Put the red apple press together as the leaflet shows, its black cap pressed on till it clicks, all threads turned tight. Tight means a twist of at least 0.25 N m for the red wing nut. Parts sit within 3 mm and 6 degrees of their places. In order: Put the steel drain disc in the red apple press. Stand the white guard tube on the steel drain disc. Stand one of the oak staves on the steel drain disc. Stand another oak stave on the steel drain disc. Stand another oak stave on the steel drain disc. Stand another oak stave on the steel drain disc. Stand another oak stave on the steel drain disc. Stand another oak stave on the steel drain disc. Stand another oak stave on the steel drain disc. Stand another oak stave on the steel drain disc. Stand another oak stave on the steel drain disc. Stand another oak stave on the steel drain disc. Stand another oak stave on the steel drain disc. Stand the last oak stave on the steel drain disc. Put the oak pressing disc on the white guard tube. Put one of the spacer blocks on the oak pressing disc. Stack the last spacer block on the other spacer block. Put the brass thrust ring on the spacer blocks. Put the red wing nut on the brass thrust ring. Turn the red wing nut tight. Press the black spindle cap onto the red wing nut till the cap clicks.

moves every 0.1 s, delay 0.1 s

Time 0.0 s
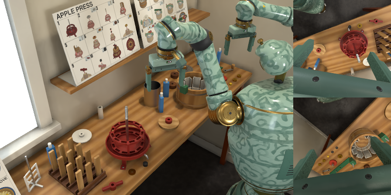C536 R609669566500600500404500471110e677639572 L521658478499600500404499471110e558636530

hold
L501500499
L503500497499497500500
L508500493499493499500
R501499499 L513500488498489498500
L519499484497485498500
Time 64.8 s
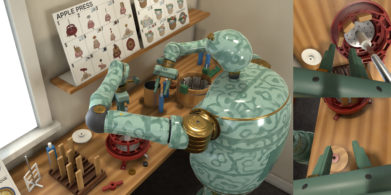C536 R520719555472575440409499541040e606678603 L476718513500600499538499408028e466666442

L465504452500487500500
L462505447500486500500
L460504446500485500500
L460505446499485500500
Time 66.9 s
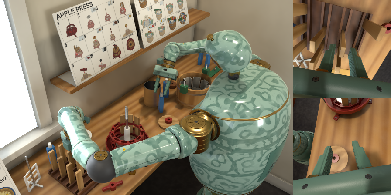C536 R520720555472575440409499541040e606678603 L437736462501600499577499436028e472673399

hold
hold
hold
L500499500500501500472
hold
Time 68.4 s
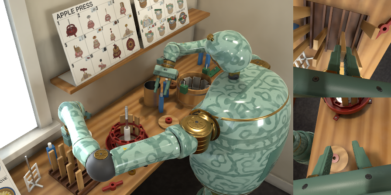C536 R520719555472575440409499541040e606678603 L439727465500600499577499436009e472671400

L526472538
L530471544
L531470546
L532470546
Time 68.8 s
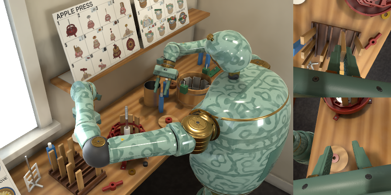C536 R520720555472575440409499541040e606678603 L451715482500600499577499436009e468666412

L532470546
L532469546
L532470545
L529474541500499500500
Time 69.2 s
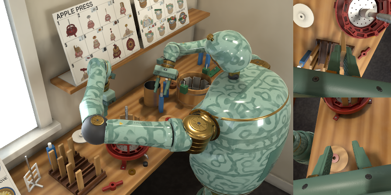C536 R520720555473575440409499541040e606678603 L462704499500600499577499436009e466661425

L524481534
L516496523
L509510513
L504521505
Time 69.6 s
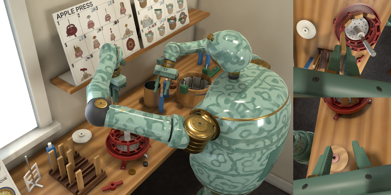C536 R520720555472575440409499541040e606678603 L471700512500600498577499437009e466657441

L502523501
L501516500
hold
hold
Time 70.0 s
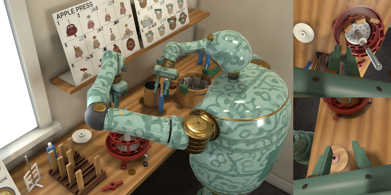C536 R520720555472575440409499541040e606678603 L472707512500600498577499437009e466661441

L500499499
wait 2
L500503499
L499508498
L499511498
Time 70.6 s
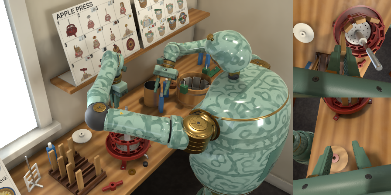C536 R520720555472575440409499541040e606678603 L472708512500600498577499437009e466662440

L499510499
L500506499
hold
hold
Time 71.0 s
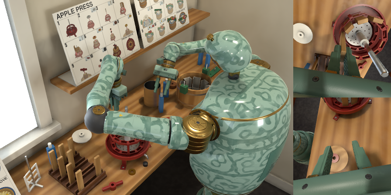C536 R520720555472575440409499541040e606678603 L471711512501600498577499437009e465664440

L500515500
L500529500
L500534500
L500529500
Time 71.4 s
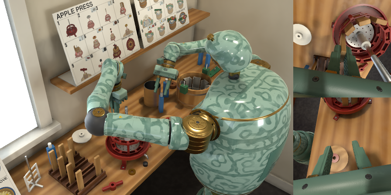C536 R520720555472575440409499541040e606678603 L471719512501600498577499437009e465669440

L500524500
L500518500
L500511500
hold
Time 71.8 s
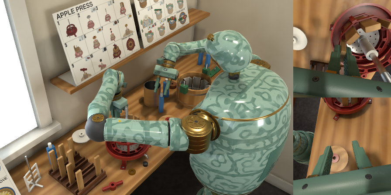C536 R520720555472575440409499541040e606678603 L471728511500600498577499437009e465673440

hold
L500500500500500500519
hold
hold
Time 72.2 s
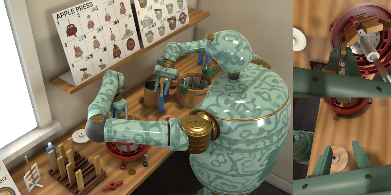C536 R520720555472575440409499541040e606678603 L471729511501600498577498437026e465674440

hold
hold
hold
L501486500
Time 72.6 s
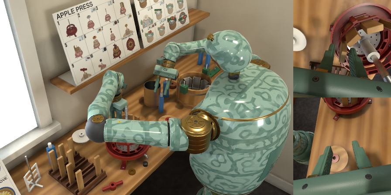C536 R520720555472575440409499541040e606678603 L471729512501600498577499437028e465674440

L500474499
L497471497501500500500
L492479493501500499500
L482490486502500498500
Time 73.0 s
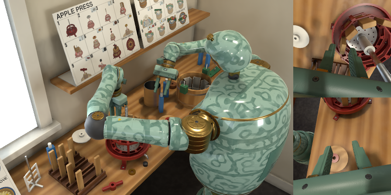C536 R520720555472575440409499541040e606678603 L471721511500600499577499436028e465669439

L472499480504500497500
L463504474505500496500
L456505470506500495500
L451505470506500495500
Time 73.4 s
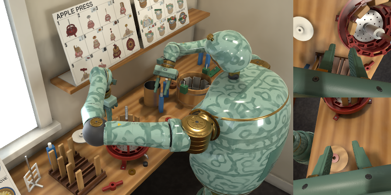C536 R520720555472575440409499541040e606678603 L460719504505600504577499437028e465669429

L448504473507500495500
L447503477507500495500
L449502481506500496500
L456503485505500497500
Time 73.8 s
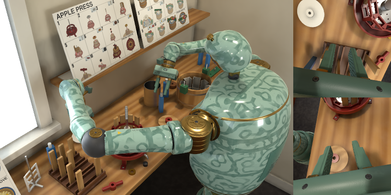C536 R520720555472575440409499541040e606678603 L439721493513598514577498436028e465671421

L466506489504500498500
L478514493
L489519497501499500500
L496514499
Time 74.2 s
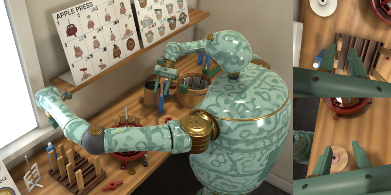C536 R520720555472575440409499541040e606678603 L424724488518596520577499436028e465672425

hold
hold
hold
hold
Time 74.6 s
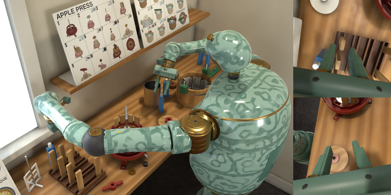C536 R520720555472575440409499541040e606678603 L423728488517596520577499437028e465674425

L502509502
L504518504499501500500
L505522505
L504520504
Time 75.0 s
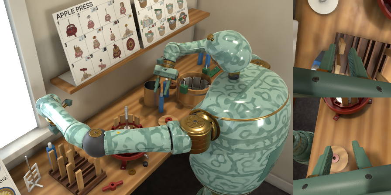C536 R520720555472575440409499541040e606678603 L424733489518597519577499436028e465676426

L503513502
hold
hold
hold
hold
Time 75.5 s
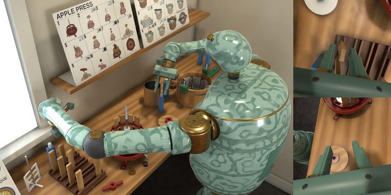C536 R520720555472575440409499541040e606678603 L424737490518597519577499436028e465679426

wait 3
L501499499500500500472
hold
hold
L500500500
hold
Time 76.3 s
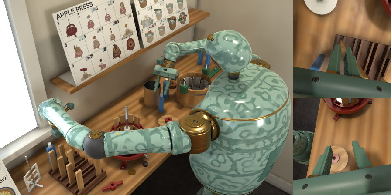C536 R520720555472575440409499541040e606678603 L425737489518597519577499436009e465679426

hold
L501486500
L502472499
L508466497500497500500
L517468496500494500500
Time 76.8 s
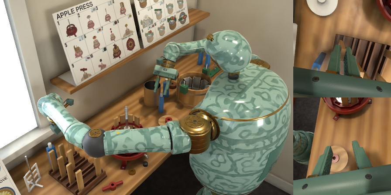C536 R520720555472575440409499541040e606678603 L426728489517597519578499437009e465675424

L528469501500490500500
L537468508500487500500
L545466515500485500500
L550463521500484499500
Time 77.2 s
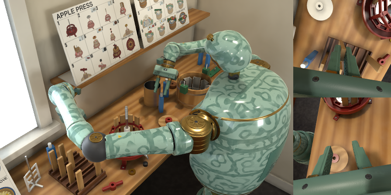C536 R520720555472575440409499541040e606678603 L437717491513597521586500449009e466672417

L551463523500484499500
L550464524500484498500
L546467522501485498500
L541473519501487499500
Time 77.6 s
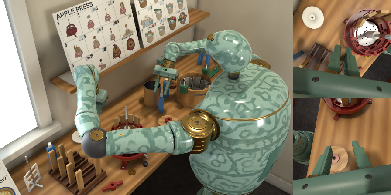C536 R520720555473575440409499541040e606678603 L457702500508597523596499471009e466667417

L530489514501490499500
L519507508500494499500
L509520504
L503523501
